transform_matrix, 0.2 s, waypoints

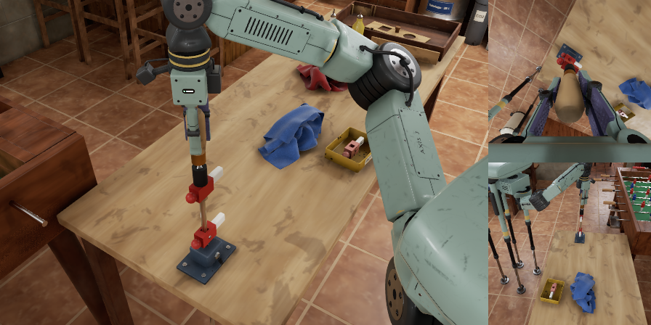R 653 118 338, 0 0 -100, 80 -60 0, 30. Base. Camera 96 417 806, 62 -45 -64, -58 -81 0
matrix: 0.596 0.803 0.003 0.653 0.803 -0.596 0.000 0.118 0.002 0.003 -1.000 0.338; gripper: 0.030
base: 0.000 0.000 0.000

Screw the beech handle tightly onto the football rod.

matrix: 0.596 0.803 0.003 0.653 0.803 -0.596 0.000 0.118 0.002 0.003 -1.000 0.332; gripper: 0.000
